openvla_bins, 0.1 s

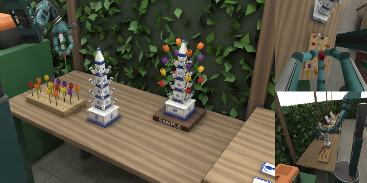R -382 -205 1621, 15 99 4, -80 14 -59, 19, tips 0 -16 152, 16 9 152, -16 9 152. Base. Camera 836, -1 -89 -45

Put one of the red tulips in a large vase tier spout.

149 130 122 126 138 126 7 128 128 128 128 128 128 128 128 128 128 128 128
